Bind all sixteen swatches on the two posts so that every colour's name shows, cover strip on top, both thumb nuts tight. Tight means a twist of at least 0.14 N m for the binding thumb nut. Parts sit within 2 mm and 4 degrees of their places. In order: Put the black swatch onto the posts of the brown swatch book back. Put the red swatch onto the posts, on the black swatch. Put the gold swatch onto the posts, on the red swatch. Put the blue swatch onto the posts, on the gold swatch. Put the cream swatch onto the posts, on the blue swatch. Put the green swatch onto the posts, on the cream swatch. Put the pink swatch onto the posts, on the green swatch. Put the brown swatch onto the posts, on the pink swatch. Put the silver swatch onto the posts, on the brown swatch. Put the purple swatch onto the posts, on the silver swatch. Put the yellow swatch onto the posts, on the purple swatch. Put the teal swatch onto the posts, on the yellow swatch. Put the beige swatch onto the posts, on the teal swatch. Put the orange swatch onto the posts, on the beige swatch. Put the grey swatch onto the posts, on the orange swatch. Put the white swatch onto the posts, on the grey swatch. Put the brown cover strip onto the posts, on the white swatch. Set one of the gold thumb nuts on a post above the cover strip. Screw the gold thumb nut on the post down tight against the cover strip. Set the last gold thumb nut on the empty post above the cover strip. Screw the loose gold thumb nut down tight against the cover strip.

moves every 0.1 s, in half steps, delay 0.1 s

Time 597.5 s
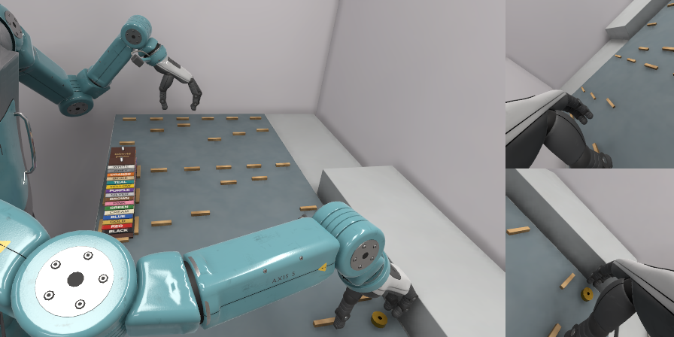C532 R555617339499600500595501531084t515498625i524595625m508599625e467568302 L454601493500600500403500475065t515493624i521413626m504413625e379602493

R500512500
R500510500
R498508499
hold
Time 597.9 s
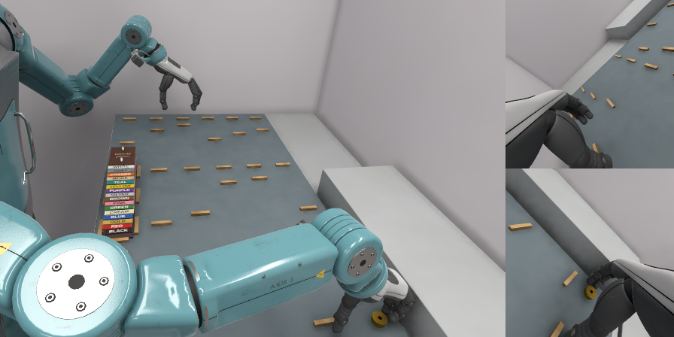C532 R555619339499600500595501532083t515498625i524595625m506596625e467569303 L454601493500600500403500475065t515493624i521413626m504413625e379602493

R500500500
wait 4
R499500497
hold
hold
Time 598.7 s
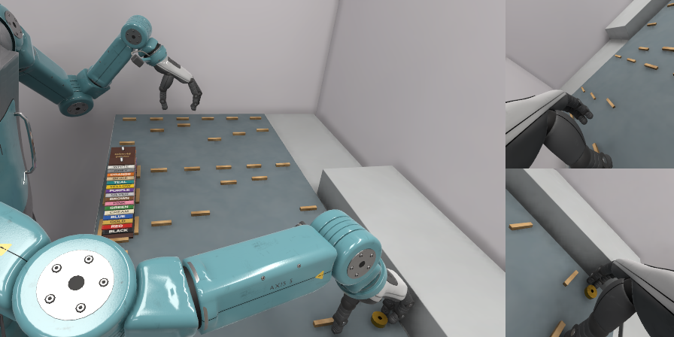C532 R555620339499600500595501532083t515498625i524595625m506596625e466569302 L454601493500600500403500475065t515493624i521413626m504413625e379602493

hold
Rt500504500i500494500m500495500
R501500498t500510500i500489500m500489500
Rt500510500i500488500m500488500
R501500498t500510500i500488500m500488500
